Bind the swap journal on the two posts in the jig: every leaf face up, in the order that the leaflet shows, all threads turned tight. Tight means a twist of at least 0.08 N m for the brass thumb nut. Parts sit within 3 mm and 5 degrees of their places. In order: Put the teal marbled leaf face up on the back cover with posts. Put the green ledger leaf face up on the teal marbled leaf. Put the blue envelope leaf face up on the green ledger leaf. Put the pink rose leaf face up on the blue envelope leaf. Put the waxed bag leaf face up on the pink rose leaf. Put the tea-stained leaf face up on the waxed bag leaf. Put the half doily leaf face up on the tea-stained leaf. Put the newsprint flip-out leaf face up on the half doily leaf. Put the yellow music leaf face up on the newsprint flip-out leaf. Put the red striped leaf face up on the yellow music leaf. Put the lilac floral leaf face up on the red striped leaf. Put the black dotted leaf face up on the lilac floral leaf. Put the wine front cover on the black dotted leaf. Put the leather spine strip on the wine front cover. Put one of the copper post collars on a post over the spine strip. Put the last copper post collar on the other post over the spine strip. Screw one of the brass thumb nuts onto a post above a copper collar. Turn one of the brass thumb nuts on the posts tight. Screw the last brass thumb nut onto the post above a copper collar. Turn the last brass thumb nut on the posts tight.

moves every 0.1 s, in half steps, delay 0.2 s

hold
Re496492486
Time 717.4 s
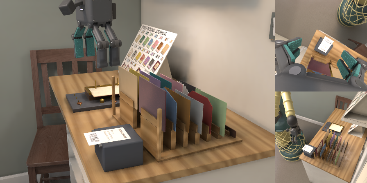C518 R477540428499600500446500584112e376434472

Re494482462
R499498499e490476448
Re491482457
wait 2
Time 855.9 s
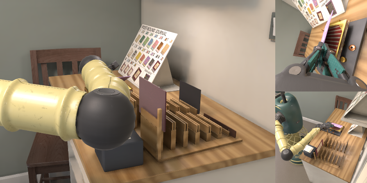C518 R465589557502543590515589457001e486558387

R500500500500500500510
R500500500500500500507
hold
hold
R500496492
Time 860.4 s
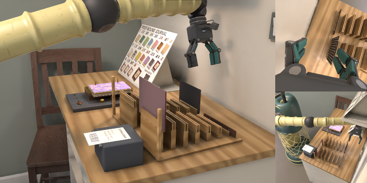C518 R565570542514594468409499458091e475513471

R429518495501502501460
R435536498501502501471
R452550497
R473558497
R489558501e512530492
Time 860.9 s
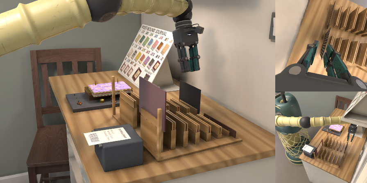C518 R549576541514594468409500459021e478506457

R496548502
R500534500
R500516500
hold
hold
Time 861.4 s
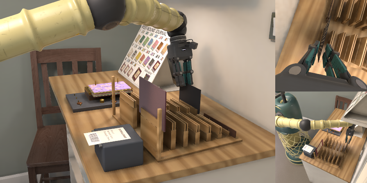C518 R546588541513594468409499459021e480511456

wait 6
R499500499500500500478
hold
R500498500
hold
hold
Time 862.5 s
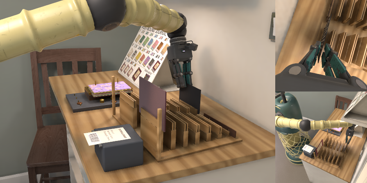C518 R546589541513594469409499459001e480511456

hold
R500492500
R500478500
R499464501
R499456501
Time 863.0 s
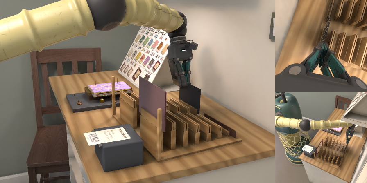C518 R546587541513594469409499459001e480510456

R493448502503498500500
R483436504509492502500
R466434507516484503500
R444452511526474504500
R431470513531468504500
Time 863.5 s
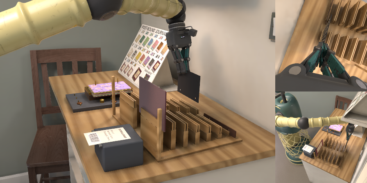C518 R543572542514596475412501453001e478502450

R427478515534464507500
R429482516533464505500
R427484518536464502500
R427488515535466500500
R427492515534466498500
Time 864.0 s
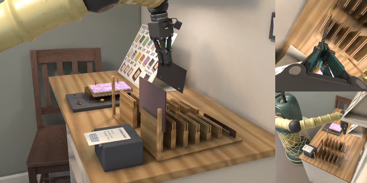C518 R524566546514599509430516430001e480498426

R426498517535464497500e513538420
R427502518535466494500e513546423
R430504515535468491500
R427508515536468490500
R427510518536468487500
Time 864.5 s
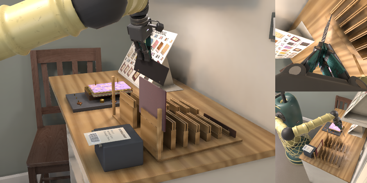C518 R504565550511590543455543422001e483506406

R426516517535468485500
R429520516536470484500
R426524517537472483500
R427528515537474480500e508574464
R426530517539474478500
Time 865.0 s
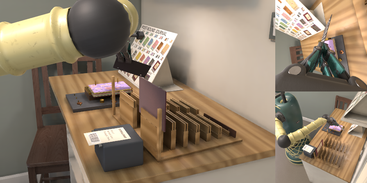C518 R485568554507569572484572432001e484519393

R429536516536476478500
R431542513534480480500
R442546510529484483500
R464544508521488489500
R482534505510494495500
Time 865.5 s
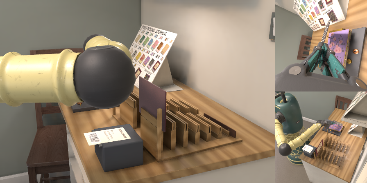C518 R467577558502543590510590457001e487544388

R492518503
hold
hold
R500500500
hold
hold
